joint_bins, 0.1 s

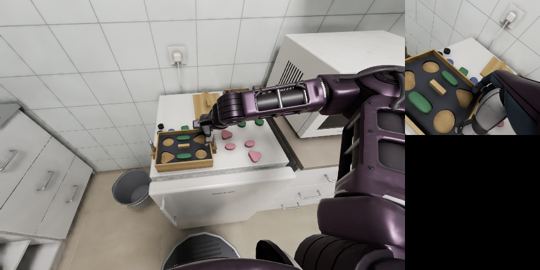R joints 104 47 -110 128 60 -62 89, 452 -74 116, -10 17 -98, 99 10 -8, 40, tips 13 4 104, 13 75 105, 5 37 62, -9 34 54, -18 33 49. Torso joints 647. Base. Camera 127 -16 514, 63 -11 -77, -17 -99 0

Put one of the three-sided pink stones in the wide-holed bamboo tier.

127 138 125 123 126 136 107 125 128 128 128 128 128 128 128 128 128 128 128 128 128 128 128 128 128 128 128
